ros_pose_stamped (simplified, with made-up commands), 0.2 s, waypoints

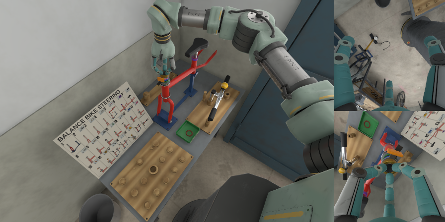R 588 -403 385, 0 0 -100, 100 -4 0, 14, tips 0 -15 147, 13 7 146, -13 8 146. L 408 350 594, 0 0 -100, 0 -100 0, 142, tips 0 82 147, 71 -41 147, -71 -41 147. Base. Camera 246 47 897, 34 -45 -82, -82 -57 -3
right_pose: {position: {x: 0.5884, y: -0.4034, z: 0.3847}, orientation: {x: 0.721, y: 0.693, z: 0.002, w: 0.000}}
right_gripper: {position: 0.0137}
right_thumb: {thumb_x: 0.0000, thumb_y: -0.0146, thumb_z: 0.1465}
right_index: {index_x: 0.0132, index_y: 0.0072, index_z: 0.1465}
right_middle: {middle_x: -0.0125, middle_y: 0.0082, middle_z: 0.1465}
left_pose: {position: {x: 0.4077, y: 0.3497, z: 0.5938}, orientation: {x: 1.000, y: 0.000, z: -0.001, w: 0.000}}
left_gripper: {position: 0.1421}
left_thumb: {thumb_x: 0.0000, thumb_y: 0.0820, thumb_z: 0.1466}
left_index: {index_x: 0.0711, index_y: -0.0410, index_z: 0.1465}
left_middle: {middle_x: -0.0711, middle_y: -0.0410, middle_z: 0.1465}
base: {forward: 0.0000, left: 0.0000, turn_left: 0.000}

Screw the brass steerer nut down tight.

right_pose: {position: {x: 0.5887, y: -0.4027, z: 0.3818}, orientation: {x: 0.718, y: 0.696, z: 0.002, w: 0.000}}
right_gripper: {position: 0.0201}
right_thumb: {thumb_x: 0.0000, thumb_y: -0.0202, thumb_z: 0.1476}
right_index: {index_x: 0.0147, index_y: 0.0084, index_z: 0.1465}
right_middle: {middle_x: -0.0146, middle_y: 0.0084, middle_z: 0.1466}
left_pose: {position: {x: 0.4083, y: 0.3497, z: 0.5936}, orientation: {x: 1.000, y: 0.000, z: -0.001, w: 0.000}}
base: {forward: -0.0001, left: 0.0000, turn_left: 0.000}
